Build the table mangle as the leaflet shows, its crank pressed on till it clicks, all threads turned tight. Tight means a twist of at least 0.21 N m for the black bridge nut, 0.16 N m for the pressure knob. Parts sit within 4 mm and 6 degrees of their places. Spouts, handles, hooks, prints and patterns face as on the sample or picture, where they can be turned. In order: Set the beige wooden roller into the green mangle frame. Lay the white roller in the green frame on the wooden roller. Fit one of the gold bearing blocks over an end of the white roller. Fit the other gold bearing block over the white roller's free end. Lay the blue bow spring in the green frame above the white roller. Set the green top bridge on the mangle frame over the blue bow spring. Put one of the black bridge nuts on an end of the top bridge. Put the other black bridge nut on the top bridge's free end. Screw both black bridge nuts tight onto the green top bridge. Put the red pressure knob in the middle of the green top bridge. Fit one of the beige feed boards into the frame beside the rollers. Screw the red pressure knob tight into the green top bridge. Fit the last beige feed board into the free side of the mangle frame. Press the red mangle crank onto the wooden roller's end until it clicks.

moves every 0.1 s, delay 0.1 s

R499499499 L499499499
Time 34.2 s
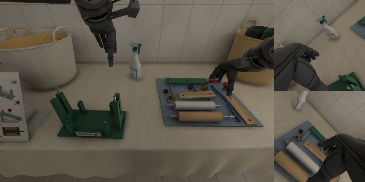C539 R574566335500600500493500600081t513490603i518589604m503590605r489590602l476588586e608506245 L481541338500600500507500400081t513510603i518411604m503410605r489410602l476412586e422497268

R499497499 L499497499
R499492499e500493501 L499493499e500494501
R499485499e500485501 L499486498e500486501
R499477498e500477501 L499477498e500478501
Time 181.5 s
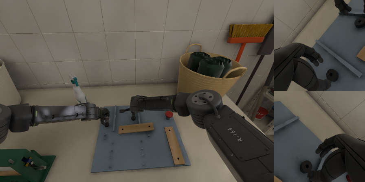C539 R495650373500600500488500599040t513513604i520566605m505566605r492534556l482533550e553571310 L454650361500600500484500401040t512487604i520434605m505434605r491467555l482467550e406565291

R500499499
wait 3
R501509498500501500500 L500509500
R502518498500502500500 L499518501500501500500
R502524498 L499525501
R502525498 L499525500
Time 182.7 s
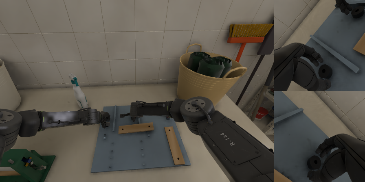C539 R495659373500600500490500600040t513513604i520566605m505566605r492534556l482533550e549577308 L453660361500600500483500401040t512487604i520434605m505434605r491467555l482467550e409572291

R501501499
hold
hold
Rt500503500i500498500m500497500 Lt500496500i500503500m500503500
Rt500505500i500495500m500495500 Lt500494500i500505500m500505500
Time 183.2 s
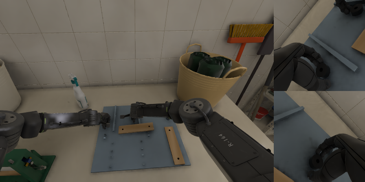C539 R495661373500600500490500600040t513513604i520566605m505566605r492534556l482533550e548578308 L453661361500600500484500401040t512487604i520434605m505434605r491467555l482467550e409573291

Rm500495500 Lm500505500
Rt500504500i500496500m500495500 Lt500496500i500505500m500505500
Rt500503500i500496500m500495500 Lt500496500i500505500m500505500
Rt500503500i500496500m500495500 Lt500496500i500505500m500505500
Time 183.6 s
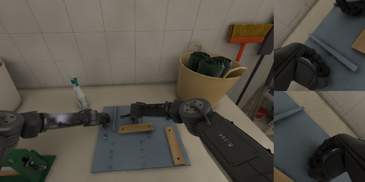C539 R495661373500600500490500600030t513518604i520561605m505560605r492534556l482533550e548578308 L453661361500600500484500401029t512481604i520440605m505440605r491467555l482467550e409573291

Rt500503500i500496500m500495500 Lt500496500i500505500m500505500
Rt500499500i500496500m501500500 Lt500501500i500499500m500505500
Ri500495500m500501500 Lt501497499i499501499m500501499
Rt500503500i500499500m500498499 Lt501491498i499504499m500502499r500499499l501500499
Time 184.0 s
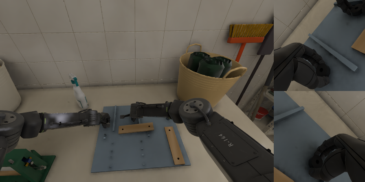C539 R495661373500600500490500600025t513518604i520557605m505556606r492534556l482533550e548578308 L453661361500600500484500401024t512480605i520443606m505445606r491467555l482467550e409573291

Rt500510498i500499499m499495498r500500498l500500499 Lt501487497i499505499m500503498r500500497l501500498
Rm500495499l501500498 Lt501489498
R501498499t500507498r500500497 L501497499i500506499r500500498l501500498
R501491499t500507499i499497500l501500498 L501490499m500504499r500500498l501500498
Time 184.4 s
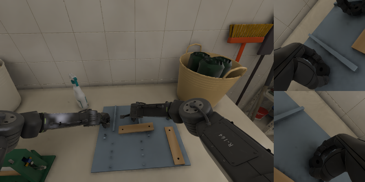C539 R495661373500600500490500600024t513520604i520556605m505556605r492534554l482533549e548578308 L453661361500600500484500401022t513478604i520443605m505445605r491466553l482467548e409573291

R501482499t500508499i499496499m500494498r500500498l501500498 L500482499r500500498
R501473498r500500498 L500472499r500500498l500500498e495480501
R501466497t501510498i500495499m499493498r500500498l500500498 L500464498m500505498r500500498l500500498
R502455495500498500500t501511498r500500498l500500498 L501453495500498500500t501489497i499507498r500500498
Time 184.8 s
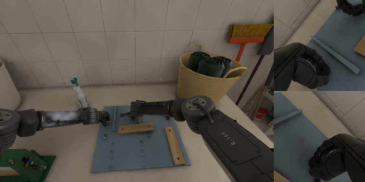C539 R495657373500600500490500600023t513520604i520556605m506555605r492534552l483533547e550575309 L454656361500600500483500401022t513478604i521443606m505445605r492467551l483467546e408570291

R506446491500495500500r500500498e525463505 L503443490500496500500r500499498l500499498
R512447482500488500500t500513497m500493497r500500498l500501498e537460502 L506439479500491500500t501488497e482465490
R517452473500482500500t500514497i499495499r500501498e544462498 L508439468499487500500t501487496i498507498m499505498e485465489
R521459466499478500500m500492497e549465493 L510441460499485500500r500499499l500499499e486468488
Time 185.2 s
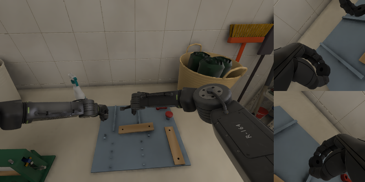C539 R497641371500600501485499599022t513520605i520555605m505555606r492533549l482533544e559564310 L454640358500600501488501401021t512478604i521443605m506445605r492466548l482466544e403559289

R523463463499476500500l500501499e549468489 L511443457499483500500e488470488
R524465463499475500500i499494498r500501499 L511444456500482500500r500499499e491470489
R523466463499475500500 L511444455499482500500
R523466463499475500500 L511444456499482500500e501464493
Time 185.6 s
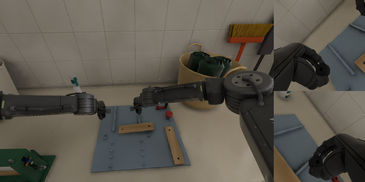C539 R503628360500600501460499592022t513520605i520555605m505555605r492534548l482534543e575553308 L457621346501600500506500400021t512478604i520443605m505445605r492465547l482465543e398549285

R523466463499475500500 L511445456499483501500e509454494
R523466463499475500500i499495499r499501499l500501500 L509451460499484501500e515446493
R523466463499475500500 L508459467499487501500e518447492
R523466463499475500500 L505474478499491501500e513461493
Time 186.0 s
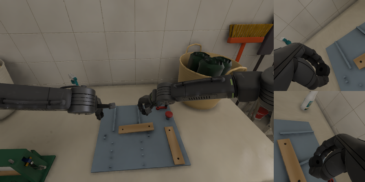C539 R511617348500600501436500577022t513520605i520555605m505555605r492535547l482535543e589544301 L460603332501600500525500403021t512478604i520443605m505445605r492465547l482465543e399535282

R522466464500475500500
R521467464499475500500 L500495495
R521468465499476500500
R519470468499478500500
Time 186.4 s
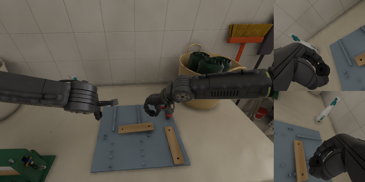C539 R518606337500600501417500556022t513520605i520555605m505555605r491536547l482535543e600538291 L461597327500600500533500406021t512478604i520443605m505445605r492465547l482465543e402526280

R516475473499482500500
R510484481499488500500
hold
R501497496
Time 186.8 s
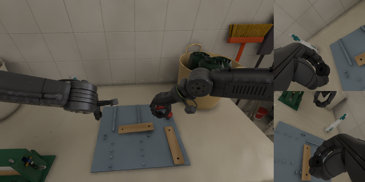C539 R524597328500600501407500537022t513520605i520555605m505555605r491536547l482535543e609539283 L461596327500600500533500406021t512478604i520443605m505445605r492465547l482465543e402525280

hold
hold
hold
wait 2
L499500499
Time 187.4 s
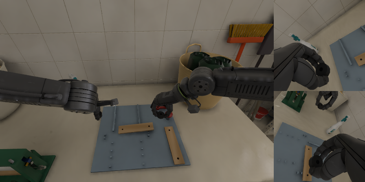C539 R524597327500600500407500536022t513520605i520555605m505555605r491536547l482535543e609539283 L461596327500600499533500406021t512478604i520443605m505445605r492465547l482465543e402525280

R499500499
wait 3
B500502500
B499507499
B498514499
B497522499
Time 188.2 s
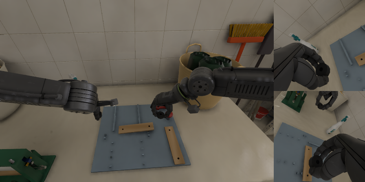C539 R524597327500600500407500536022t513520605i520555605m505555605r491536547l482535543e608539283 L461596327499600499533500406021t512478604i520443605m505445605r492465547l482465543e401526280

B495530499
B494537498
B494543497
B493549497
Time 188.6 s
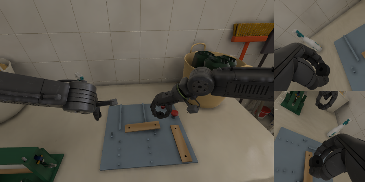C539 R523597327500600500407500536022t513520605i520555605m505555605r491536547l482535543e608539283 L461597326500600499533500406021t512478604i520443605m505445605r492465547l482465543e401526280

B492554497
B491559496
B491563496
B490567496
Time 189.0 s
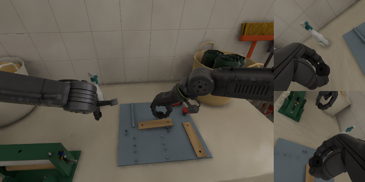C539 R523597327500600500407500536022t513520605i520555605m505555605r491536547l482535543e608539283 L461597327500600499533500406021t512478604i520443605m505445605r492465547l482465543e401526280

B490569496
Rt499514496 B490571496
B490571496
B489571496
